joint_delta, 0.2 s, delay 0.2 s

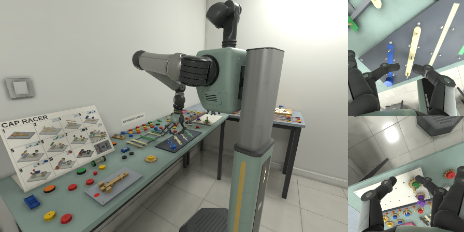R joints 114 90 -121 126 -84 -4 42, 348 -442 113, 1 0 -100, 11 99 0, 41, tips 0 -31 145, 23 102 129, 0 28 146, -23 102 129. L joints 102 6 -122 120 -62 -4 -94, 360 42 52, 3 9 -100, -41 -91 -9, 24, tips 0 22 129, 23 -102 129, 0 -20 131, -23 -103 129. Torso joints 743. Base. Camera -343 751 460, 69 -67 -27, -70 -71 -1

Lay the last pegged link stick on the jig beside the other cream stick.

R500500500499500500499501t500500500i500501500m500500500r500501500 L506571506345504594478501t500500500i500500500m500500500r500500501 B500500500
